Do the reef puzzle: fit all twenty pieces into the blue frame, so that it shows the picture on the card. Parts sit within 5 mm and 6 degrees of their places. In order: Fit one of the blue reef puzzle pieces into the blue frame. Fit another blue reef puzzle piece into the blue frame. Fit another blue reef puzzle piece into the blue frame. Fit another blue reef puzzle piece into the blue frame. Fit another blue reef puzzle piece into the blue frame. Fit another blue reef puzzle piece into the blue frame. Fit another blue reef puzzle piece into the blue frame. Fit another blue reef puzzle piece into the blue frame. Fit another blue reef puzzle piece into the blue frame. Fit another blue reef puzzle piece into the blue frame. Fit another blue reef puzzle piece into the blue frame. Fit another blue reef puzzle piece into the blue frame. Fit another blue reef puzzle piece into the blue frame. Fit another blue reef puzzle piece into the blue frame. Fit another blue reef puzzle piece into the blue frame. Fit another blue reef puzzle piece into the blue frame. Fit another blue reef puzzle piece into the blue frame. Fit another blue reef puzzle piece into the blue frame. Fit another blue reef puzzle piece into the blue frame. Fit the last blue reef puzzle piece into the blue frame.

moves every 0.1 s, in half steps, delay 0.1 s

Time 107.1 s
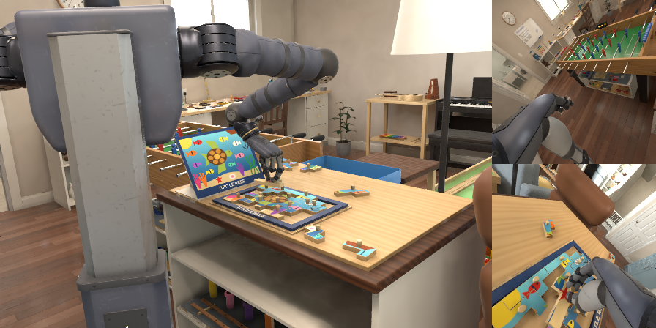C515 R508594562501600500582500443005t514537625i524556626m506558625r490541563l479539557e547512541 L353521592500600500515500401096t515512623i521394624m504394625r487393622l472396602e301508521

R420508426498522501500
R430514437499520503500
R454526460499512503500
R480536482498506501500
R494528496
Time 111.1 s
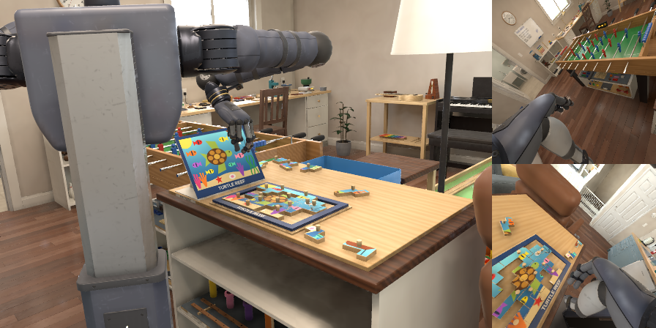C515 R491561545500600500571500430019t515530624i524564625m506564626r490541566l478539559e544495546 L353521592500600500515500401096t515512623i521394624m504394625r487393622l472396602e301508521

R496460495500500500500e497464499
Re498484501
hold
hold
B500500501
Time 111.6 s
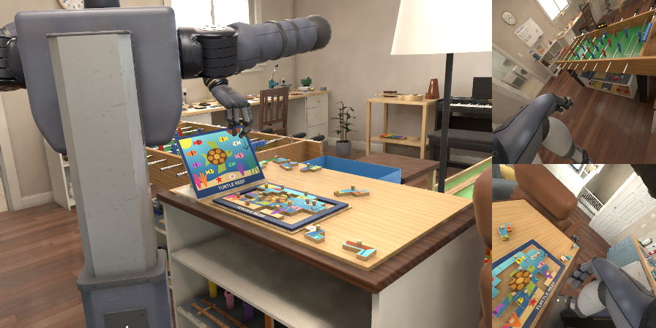C515 R490554544500600500571500430019t515530624i524564625m506564626r490541566l478539559e544490546 L353521592500600500515500401096t515512623i521394624m504394625r487393622l472396602e301508521

B504500508
B511500521
L496502501 B519501537
B525501551
R492500507 B530502560
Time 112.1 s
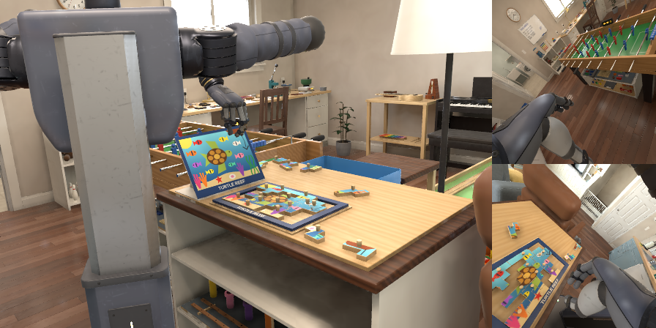C515 R486554551500600501575501434019t515530624i524564625m506564626r490541566l478539559e539490557 L346520591500600500521500402096t515512623i521394624m504394625r487393622l472396602e297508518

L494502502 B534502567
B536502571
B536502571
B535502568
L499500498 B531502562
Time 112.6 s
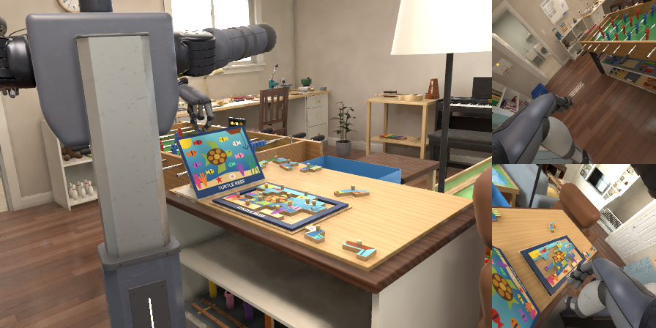C515 R457554581500600500589500455019t515530624i524564625m506564626r490541566l478539559e507490599 L311521584500600500545500411096t515512623i521394624m504394625r487393622l472396602e284508501

B526501552
B520501539
L507496497 B513501525
R507500497
B501500498
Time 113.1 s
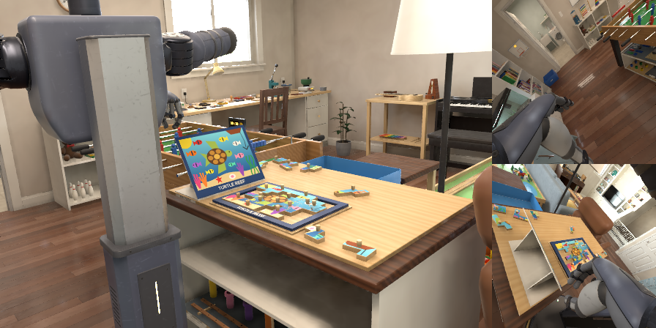C515 R432554598500600500596500472019t515530624i524564625m506564626r490541566l478539559e479490624 L288521574500600500560500420096t515512623i521394624m504394625r487393622l472396602e277508487

L506496500 B500500491
B500500487
B500500482
B500500477
R502500499 B500500472
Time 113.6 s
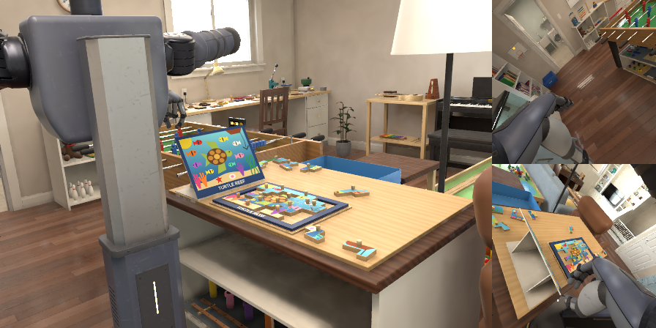C515 R436554597500600500595500468019t515530624i524564625m506564626r490541566l478539559e484490622 L292521579500600500557500418096t515512623i521394624m504394625r487393622l472396602e277508492

B500500468
L504498500 B500500463
B499500458
B499500454
B500500450
